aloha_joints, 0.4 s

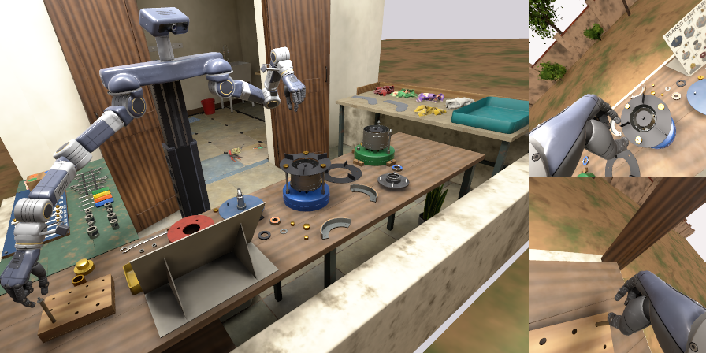R joints 58 70 -74 32 52 -47 23, 582 -643 169, 0 0 -100, 73 -69 0, 13, tips 15 27 124, 15 67 125, 7 43 74, -10 40 66, -21 39 59. L joints 91 70 -45 111 81 -101 3, 369 409 423, 0 0 -100, -100 9 0, 16, tips 15 -25 124, 15 -68 126, 6 -44 75, -10 -40 66, -22 -39 60. Torso joints 700. Base. Camera 1422 -370 782, -77 44 -47, 53 84 -9
[1.580, 1.226, -0.782, 1.941, 1.416, -1.769, 0.054, 0.17, 0.015, -0.025, 0.124, 0.015, -0.068, 0.126, 0.006, -0.044, 0.075, -0.010, -0.040, 0.066, -0.022, -0.039, 0.060, 1.009, 1.225, -1.286, 0.560, 0.909, -0.814, 0.402, 0.14, 0.015, 0.027, 0.124, 0.015, 0.067, 0.125, 0.007, 0.043, 0.074, -0.010, 0.040, 0.066, -0.021, 0.039, 0.059, 0.700, 0.000, 0.000, 0.000]

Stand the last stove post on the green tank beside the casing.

[1.581, 1.226, -0.781, 1.942, 1.417, -1.770, 0.054, 0.16, 0.015, -0.025, 0.124, 0.015, -0.068, 0.126, 0.006, -0.044, 0.075, -0.010, -0.040, 0.066, -0.021, -0.039, 0.060, 1.077, 1.196, -1.291, 0.625, 0.892, -0.813, 0.397, 0.14, 0.015, 0.026, 0.124, 0.014, 0.068, 0.125, 0.007, 0.043, 0.073, -0.010, 0.040, 0.066, -0.021, 0.040, 0.059, 0.700, 0.000, 0.000, 0.000]
